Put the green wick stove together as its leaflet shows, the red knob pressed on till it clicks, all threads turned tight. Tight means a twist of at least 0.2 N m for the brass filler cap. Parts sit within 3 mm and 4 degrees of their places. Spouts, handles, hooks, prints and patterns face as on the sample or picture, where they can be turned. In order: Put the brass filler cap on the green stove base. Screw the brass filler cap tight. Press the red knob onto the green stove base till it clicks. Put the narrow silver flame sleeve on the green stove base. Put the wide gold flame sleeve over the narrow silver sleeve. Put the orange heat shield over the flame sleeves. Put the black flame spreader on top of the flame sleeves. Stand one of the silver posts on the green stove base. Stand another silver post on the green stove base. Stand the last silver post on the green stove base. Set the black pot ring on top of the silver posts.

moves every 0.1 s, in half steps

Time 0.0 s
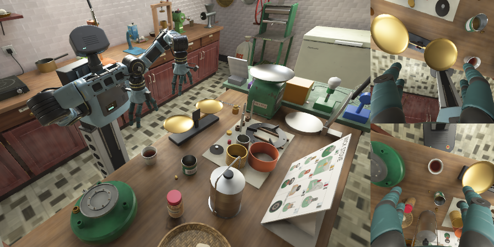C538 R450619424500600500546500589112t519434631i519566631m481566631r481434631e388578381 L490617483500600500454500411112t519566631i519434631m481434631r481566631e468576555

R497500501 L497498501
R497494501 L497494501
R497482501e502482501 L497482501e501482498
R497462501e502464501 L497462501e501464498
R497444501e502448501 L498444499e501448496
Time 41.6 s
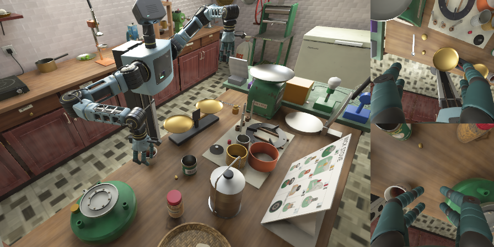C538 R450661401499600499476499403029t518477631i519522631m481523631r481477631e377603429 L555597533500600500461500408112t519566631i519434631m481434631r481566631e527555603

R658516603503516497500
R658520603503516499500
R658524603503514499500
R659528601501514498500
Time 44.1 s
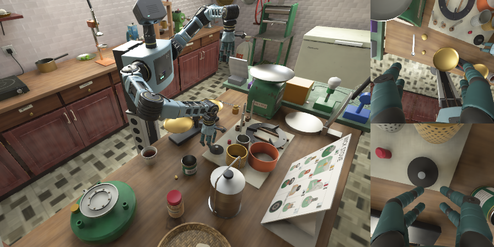C538 R522683445500600500454500411029t518477631i519522631m481523631r481477631e460598410 L555597533500600500461500408112t519566631i519434631m481434631r481566631e527555603

B502503500
B510513500
B520525500
B528536499
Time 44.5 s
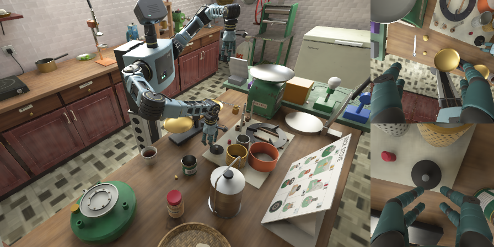C538 R524682446501600500454500411029t518477631i519522631m481523631r481477631e466598414 L557596534501600501461501408112t519566631i519434631m481434631r481566631e532555606

B532542499
B532543500
B528537500
B521527500
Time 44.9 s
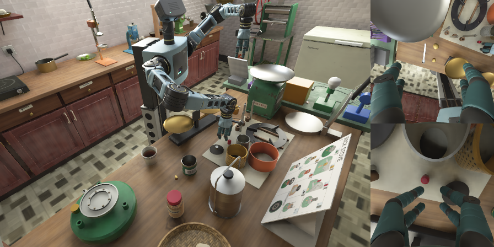C538 R546683459500600499454499411029t518477631i519522631m481523631r481477631e484598424 L579598547499600500461500408112t519566631i519434631m481434631r481566631e551555617

B511513500
hold
hold
hold
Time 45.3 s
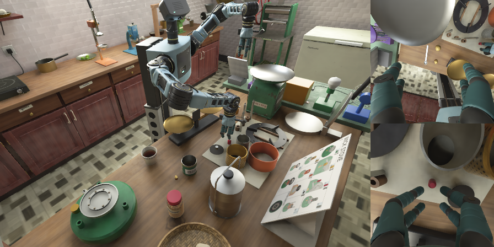C538 R550682461500600500454500411029t518477631i519522631m481523631r481477631e488598426 L582596548500600500461500408112t519566631i519434631m481434631r481566631e555555619

hold
hold
hold
hold
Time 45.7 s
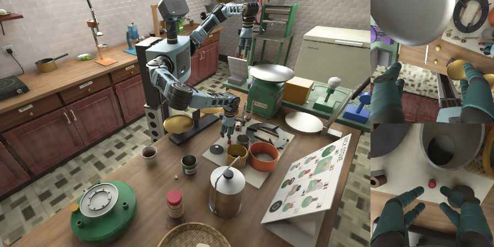C538 R550683461500600500454500411029t518477631i519522631m481523631r481477631e488598426 L584597549500600500461500408112t519566631i519434631m481434631r481566631e555555619

hold
hold
hold
hold
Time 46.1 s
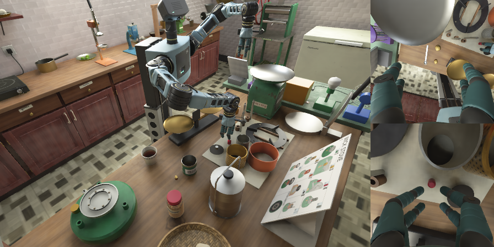C538 R550682461500600500454500411029t518477631i519522631m481523631r481477631e488598426 L583597549500600500461500408112t519566631i519434631m481434631r481566631e555555619

R499506502
R497512501
R495526503
R493538502
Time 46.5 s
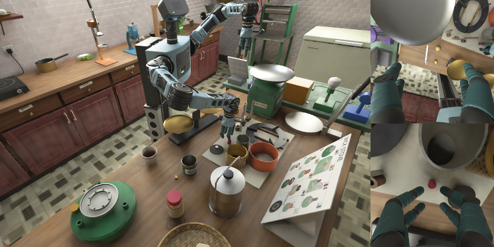C538 R550684461500600500454500411029t518477631i519522631m481523631r481477631e488599426 L583597549500600500461500408112t519566631i519434631m481434631r481566631e555555619

R493544502
R495546503
R497538501
R497530501t500505500i500495500m500495500r500505500
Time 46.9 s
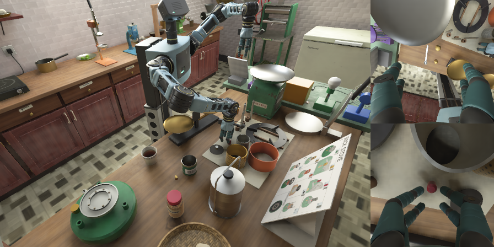C538 R549690461500600500454500411029t518477631i519522631m481523631r481477631e490602427 L583597549500600500461500408112t519566631i519434631m481434631r481566631e555555619

R497520501
R497512501t500505500i500495500m500495500r500505500
Rt500505500i500495500m500495500r500505500
Rt500505500i500495500m500495500r500505500
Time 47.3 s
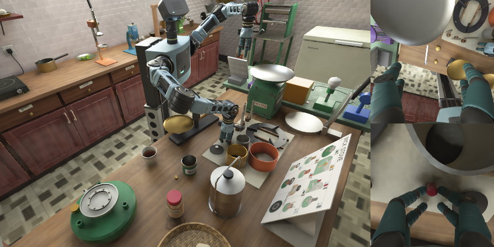C538 R549694461500600500454500411019t518482631i519518631m481518631r481482631e490604428 L583597549500600500461500408112t519566631i519434631m481434631r481566631e555555619

Rt500500499i500499500m500495500r500505500
R498500499500498500500t500499499i500500499m500495500r500505500
Rm500495500r500505500
Rm500495500r500505500
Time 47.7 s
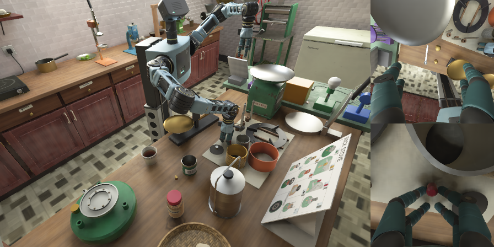C538 R549694461500600500454500411019t518482631i519518631m481512631r481488631e490604428 L583597549500600500461500408112t519566631i519434631m481434631r481566631e555555619

Rm500495500r500505500
Rm500495500r500505500
Ri500499500m500499500r500501500
Rt500505499i500492498m500493497r500506497
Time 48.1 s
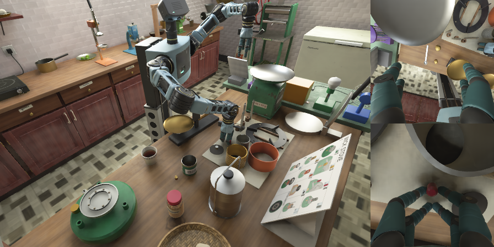C538 R549694461500600500455500411019t518482631i519518631m481507631r481493631e490604428 L583597549500600500461500408112t519566631i519434631m481434631r481566631e555555619

R497498501t500509497i500485495m500487493r500513493
R497486501t500511496i500482493m500484491r500516491
R494472500i500484493
R474448490t500511496i500483493m500485492r500516492
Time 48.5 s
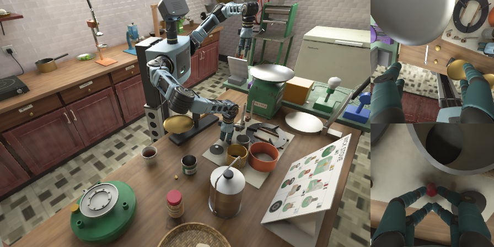C538 R549692461500600500455500411015t518484630i519515631m481505630r481494630e489603427 L583597549500600500461500408112t519566631i519434631m481434631r481566631e555555619

R448430477e442462471
R413420457500502500500
R380422443
R358428432
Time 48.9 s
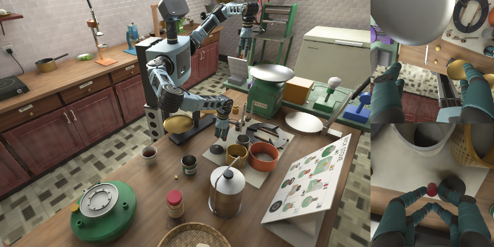C538 R541683457501600499454500411015t518484630i519515631m481505630r481495630e476598422 L583597549500600500461500408112t519566631i519434631m481434631r481566631e555555619

R345436427
R339444425501502503500
R337452425
R335458424
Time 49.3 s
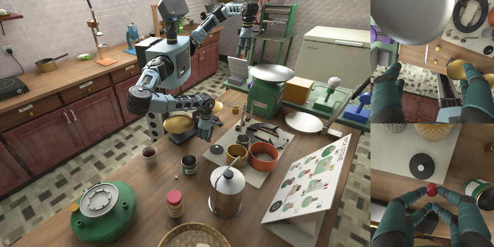C538 R515672444501600500453501412015t518484630i519515631m481505630r481495630e444597421 L583597549500600500461500408112t519566631i519434631m481434631r481566631e555555619

R335462424
R333464424499502504500e314530609
R331468423e338528625
R331470423e358522635
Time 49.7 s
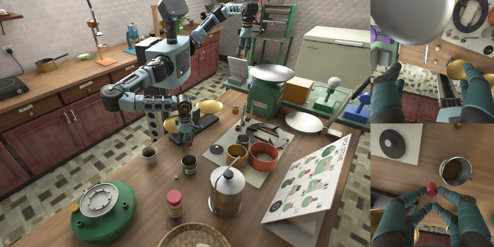C538 R490666431501600500453501412015t518484630i519515631m481505630r481495630e414601436 L583597549500600500461500408112t519566631i519434631m481434631r481566631e555555619

R331474423499502502500e385510636
R330476422e407506632
R330478422e431500619
R328478420499502504500e449492599
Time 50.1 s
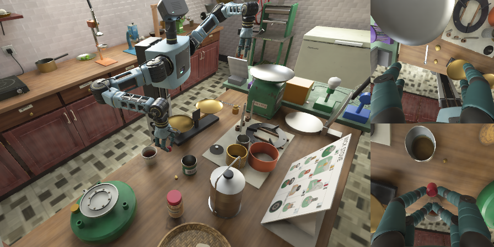C538 R468663421501600500452501412015t518484630i519515631m481505630r481495630e398603456 L583597549500600500461500408112t519566631i519434631m481434631r481566631e555555619

R328482420e463492583
R328484420499502502500
R328486420499502502500e481470546
R328490420e488458525
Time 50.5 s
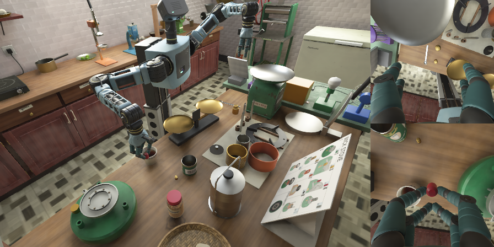C538 R440660407501600501451501413015t518484630i519515631m481505630r481495630e393602467 L583597549500600500461500408112t519566631i519434631m481434631r481566631e555555619

R326490419497502501500
R328494420
R330496421497502501500
R339504425497502503500
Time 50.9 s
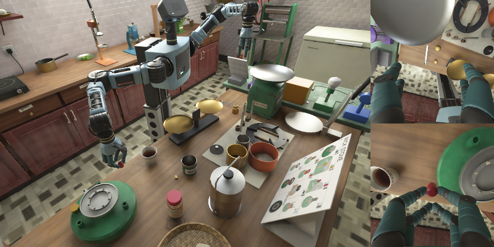C538 R417660396501600501451501413015t518484630i519515631m481505630r481495630e393598467 L583597549500600500461500408112t519566631i519434631m481434631r481566631e555556618

R350508429
R365514436497502503500
R377518444
R396522452
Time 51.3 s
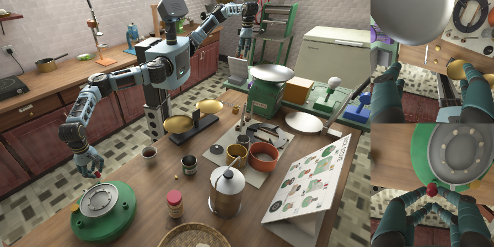C538 R392662384501600500450501414015t518484630i519515631m481505630r481495630e396599459 L583597548500600500461500408112t519566631i519434631m481434631r481566631e555556618

R410526459
R428532469
R445536476
R463538484
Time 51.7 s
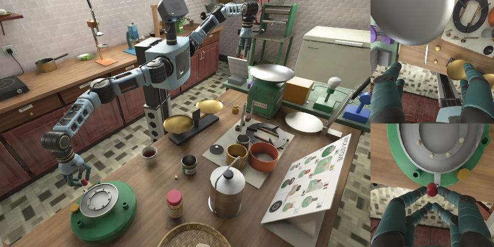C538 R381666378501600500449501414015t518484630i519515631m481505630r481495630e400602451 L583597548500600500461500408112t519566631i519434631m481434631r481566631e555556618

R478534491
R489524496
hold
hold
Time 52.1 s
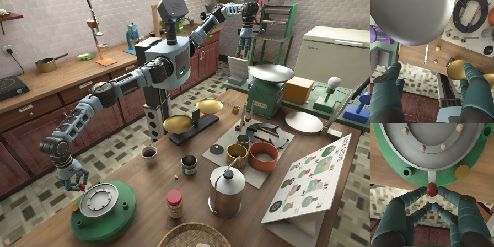C538 R377671376500600500450500414015t518484630i519515631m481505630r481495630e403604448 L583597548500600500461500408112t519566631i519434631m481434631r481566631e555556619

hold
hold
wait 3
R501498504
hold
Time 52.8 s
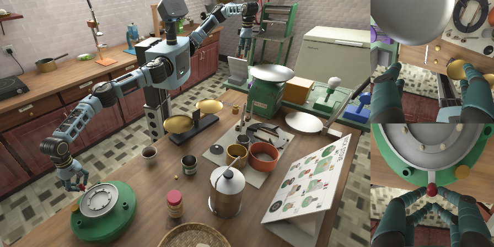C538 R377671376500600500450500414015t518484630i519515631m481505630r481495630e403604448 L583597548500600500461500408112t519566631i519434631m481434631r481566631e555556618

hold
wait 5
R499500502
R499504502
R499506502
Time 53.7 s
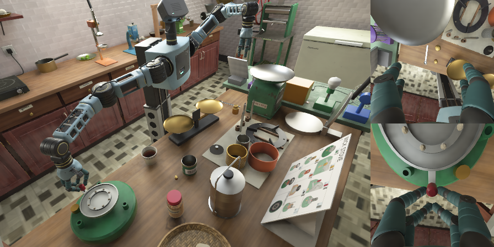C538 R377672376500600500450500414015t518484630i519515631m481505630r481495630e403604448 L583597549500600500461500408112t519566631i519434631m481434631r481566631e555556618

R499508502
R497508501
R497508501
R499508502
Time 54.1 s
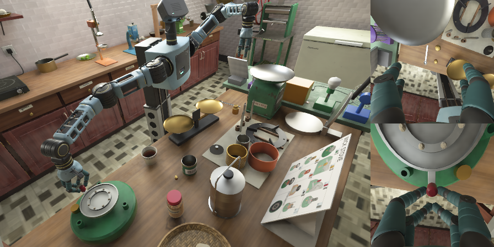C538 R377673376500600500450500414015t518484630i519515631m481505630r481495630e403605447 L583597549500600500461500408112t519566631i519434631m481434631r481566631e555556618

R499508502
R499510502
R499510504
R499508504
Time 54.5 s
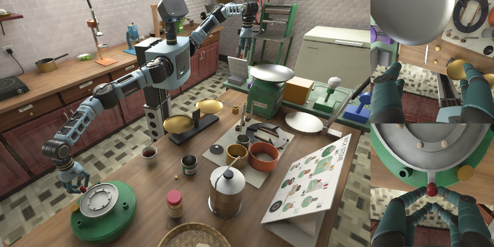C538 R377675376500600500450500414015t518484630i519515631m481505630r481495630e404606447 L583597549500600500461500408112t519566631i519434631m481434631r481566631e555556618

hold
hold
hold
R499502502t500518492i500472486m500475484r500525484
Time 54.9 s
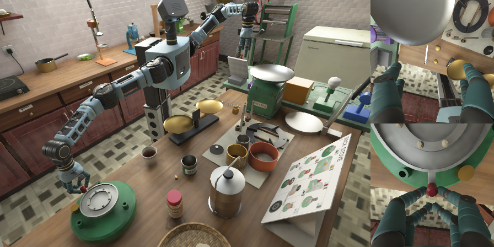C538 R377675376500600499450499414015t518484630i519515631m481505630r481495630e404606447 L583597549500600500461500408112t519566631i519434631m481434631r481566631e555556618

Rt500527485i500461473m500464470r500536470
R499506502t500528484i500459471m500463468r500537468
R499508502m500463468
R499512502
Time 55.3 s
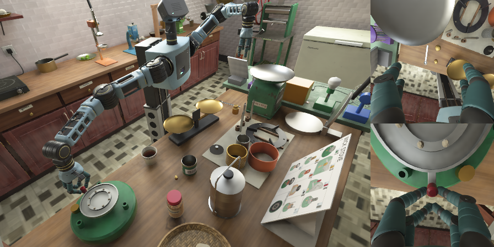C538 R377676376500600499450499414013t518486629i519515630m481505630r481495630e404606447 L583597549500600500461500408112t519566631i519434631m481434631r481566631e555556618

R499516502i500459470
R497518501
R497520501
R497520501
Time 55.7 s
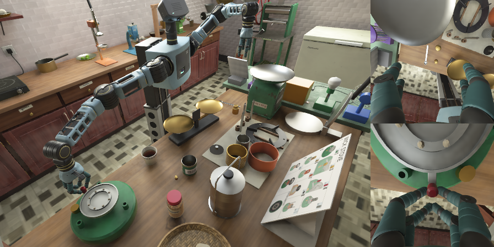C538 R377676376500600498449499414013t518486629i519515630m481505630r481495630e404607446 L583597549500600500461500408112t519566631i519434631m481434631r481566631e555556618

hold
R497510501
R497500501
R497498501
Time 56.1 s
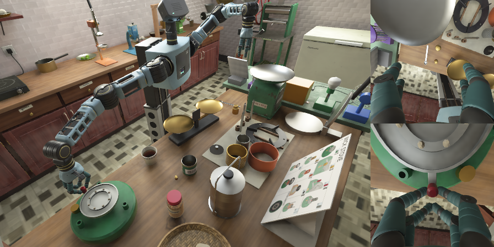C538 R377676376501600499450499414013t518486629i519515630m481505630r481495630e404607447 L583597549500600500461500408112t519566631i519434631m481434631r481566631e555556618

hold
R497500501
Ri500459471
hold
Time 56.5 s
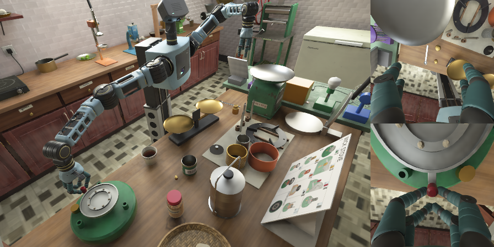C538 R377676376500600499450499414013t518486629i519515630m481505630r481495630e404607447 L583597549500600500461500408112t519566631i519434631m481434631r481566631e555556618

hold
R497500501500502500500t500514494i500477489m500479487r500521487
R497498501t500501500i500501500m500499500r500499500
Rt500498500i500502500m500502500r500498500
R499494502t500497500i500504500m500504500r500496500
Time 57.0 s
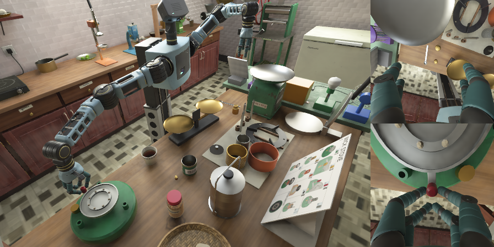C538 R377676376500600499449499414018t518483630i519517630m481507630r481493630e404607447 L583597549500600500461500408112t519566631i519434631m481434631r481566631e555556618

R501484503t500493500i500507500m500513500r500488500
R506472506500498500500t500491501i500507501m500514501r500486501
R529454514500492500500t500494501i500503501m500512501
R557440525500482500500t500500501
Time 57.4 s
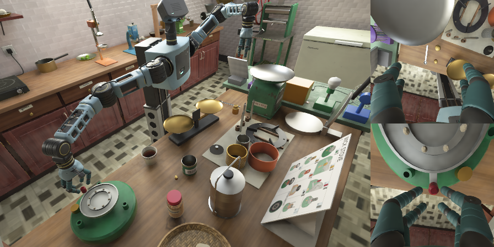C538 R378673377500600499450499414032t518475630i519523631m481519631r481481631e402605449 L583597548500600500461500408112t519566631i519434631m481434631r481566631e555556618

R595434537500470500500r500497500
R625436548500460500500t500495500i500507500m500509500r500491500
R646444557500452500500t500482500i500519500m500520500r500480500
R657454561503448499500r500481500
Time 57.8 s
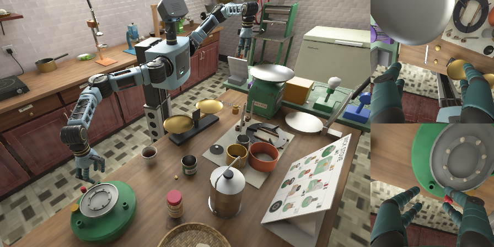C538 R398662383499600499470498405052t518465631i519533632m481533632r481467631e396599459 L583597549500600500461500408112t519566631i519434631m481434631r481566631e555556618

R662462564503448499500
R663468562503448499500t500496500
R662474564503448499500
R662478564503446497500
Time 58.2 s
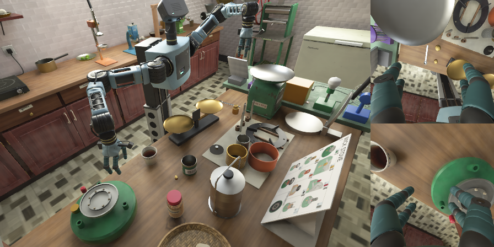C538 R419658391499600499493499400067t518458631i519541631m481541631r481458631e394596463 L583597548500600500461500408112t519566631i519434631m481434631r481566631e555556618

R662482564503446497500m500501500e509498478
R663484562501446496500e515502465
R663486562501446498500e525504449
R663488562501448498500e533504437
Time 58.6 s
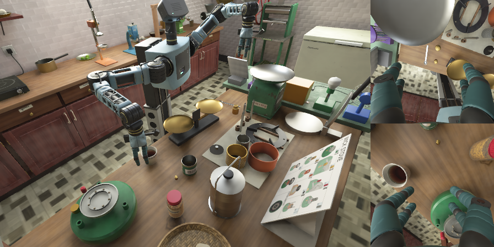C538 R444655400499600499522499402067t518458631i519541631m481542631r481458631e396595459 L583597549500600500461500408112t519566631i519434631m481434631r481566631e555556618

R663490562501448498500e540504427
R663490562501448496500e557504413
R663494562503446499500e568506404
R663494562503446499500
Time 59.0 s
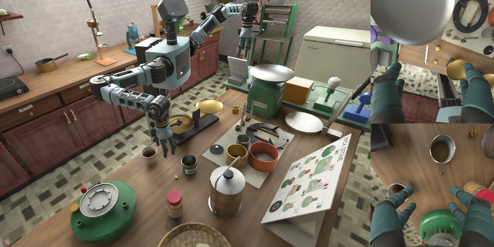C538 R469654409499600499548500412067t518458631i519541631m481542631r481458631e403595447 L583597548500600500461500408112t519566631i519434631m481434631r481566631e555556618

R663498562501446498500
R663498562501446498500
R663500562501446496500
R663502562501448498500
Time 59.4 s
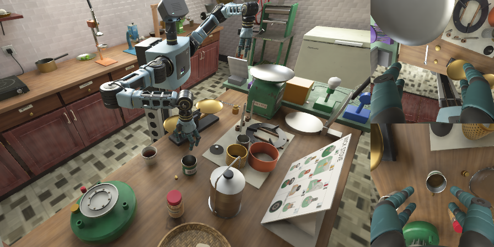C538 R494654418499600500570500429067t518458631i519541631m481542631r481458631e419596431 L583597548500600500461500408112t519566631i519434631m481434631r481566631e555556618

R662506564501448498500
R664508565501448498500
R664510565501446498500
R665512563501446496500
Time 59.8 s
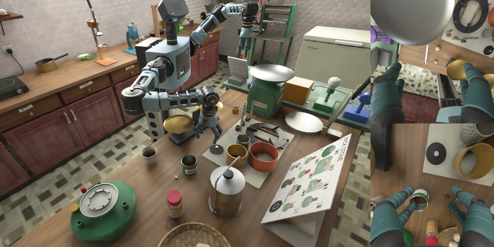C538 R519655427499600500587501451067t518458631i519541631m481542631r481458631e443598421 L583597548500600500461500408112t519566631i519434631m481434631r481566631e555556619

R664518565501446498500e671512490
R662522564501448498500e674508507
R654526562499450497500
R646528557499452497500
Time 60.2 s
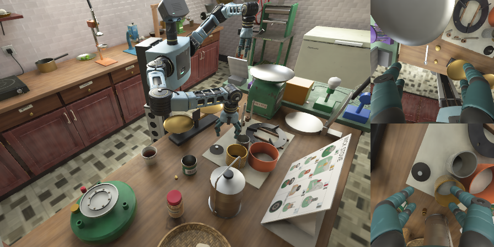C538 R547659437498600500598502480067t518458631i519541631m481542631r481458631e470599420 L583597549500600500461500408112t519566631i519434631m481434631r481566631e555556619

R631532550499458496500
R612538544499462496500
R590544535499470496500
R569546528499476497500
